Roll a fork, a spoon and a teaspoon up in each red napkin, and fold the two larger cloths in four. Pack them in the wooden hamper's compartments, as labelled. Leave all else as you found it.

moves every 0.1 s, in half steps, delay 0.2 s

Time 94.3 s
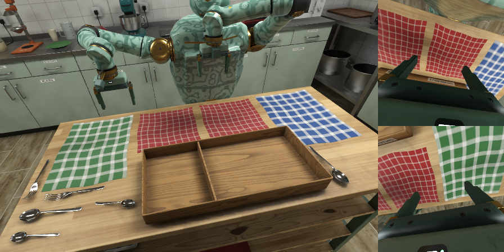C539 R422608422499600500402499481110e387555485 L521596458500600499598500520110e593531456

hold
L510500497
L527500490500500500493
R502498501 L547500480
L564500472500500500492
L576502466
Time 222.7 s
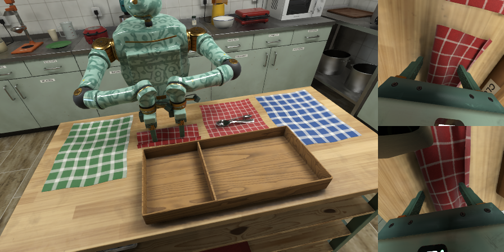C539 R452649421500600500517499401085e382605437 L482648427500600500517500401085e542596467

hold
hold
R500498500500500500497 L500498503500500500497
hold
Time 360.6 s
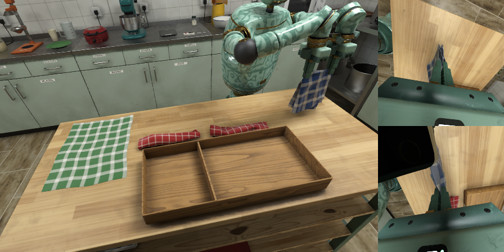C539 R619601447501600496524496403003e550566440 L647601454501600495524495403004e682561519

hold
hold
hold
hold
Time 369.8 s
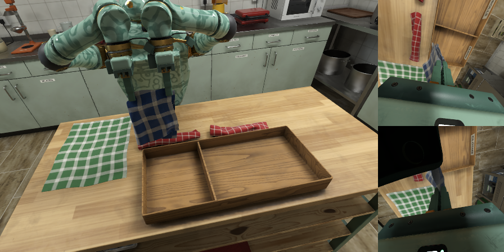C539 R451578381503598481520481404003e387552415 L480578387504598482520481404004e528546445

R528500451485500497500 L526498450485500497500
R529500447484500496500 L527500445485500497500
R525500444484502496500 L525500444482502497500
R524500446484502496500 L524500446482502497500
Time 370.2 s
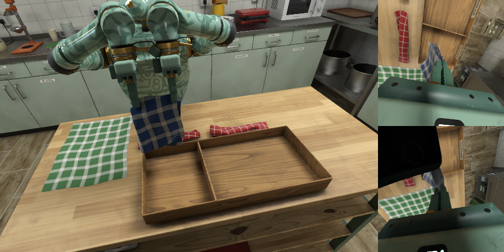C539 R457578371505596473519473406003e393555414 L485578377505596474519473406004e528549443

R523502448482502497500 L523500448482502497500
R522502449482502497500 L520502448482502497500
R519502450482500497500 L517502448482500497500
R518504451482500497500 L516502450482500497500
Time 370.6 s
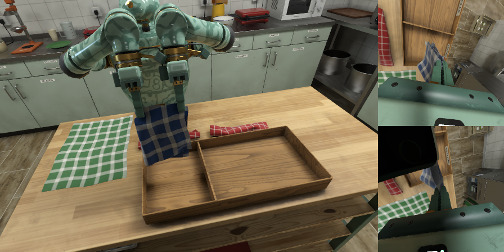C539 R462579359507592462517462409003e401559414 L491578365507592462517462409004e526553441

R515504452484502496500 L512502452482502497500
R515504452484502496500 L512504452484502496500
R511508451482500497500 L510508453484500496500
R510514453484500496500 L508514451484500498500
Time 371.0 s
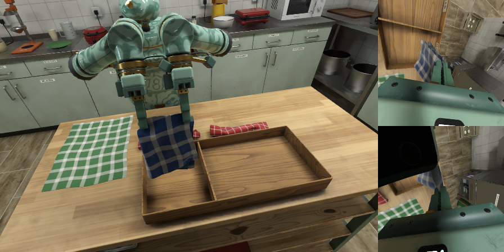C539 R465580349508588452515452414003e407561414 L494580354508587452515451414004e524557439

R510524453485500497500 L507524453486500499500
R510534455487500498500 L506534457487500498500
R507540466490500497500 L505540466488500499500
R505542479 L502542477493500500500
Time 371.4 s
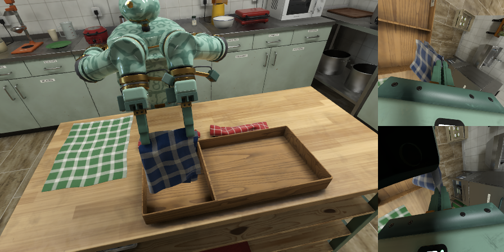C539 R468585338510582443515443419003e411564415 L496584343510582444514443419004e520561437

R502542487 L502544487
R501542491500500500500 L500542493502500501500
R502534497502500501500 L500534497
R502524501 L500524500503500500500
